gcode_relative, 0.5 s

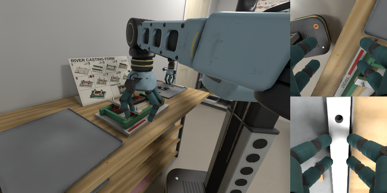R 228 -619 25, 0 0 -100, -60 -80 0, 19, tips 18 -16 129, 19 19 131, -19 19 131, -19 -16 130. L 393 236 172, 0 0 -100, 98 -22 0, 56, tips 19 36 131, 19 -36 131, -19 -36 131, -19 36 131. Base. Camera 351 587 376, 8 -92 -39, -99 -10 4

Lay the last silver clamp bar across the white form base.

T1 G91 G1 X0.3 Y-0.7 Z39.2 A0.0 B0.0 C0.0 S0.0
T1 M100 (thumb) 0.7 1.3 -1.7
T1 M100 (index) 0.0 3.0 6.1
T1 M100 (middle) 0.0 3.1 5.3
T1 M100 (ring) 0.0 1.6 -2.1
T2 G91 G1 X0.2 Y-0.2 Z0.0 A0.0 B0.0 C0.0 S56.2
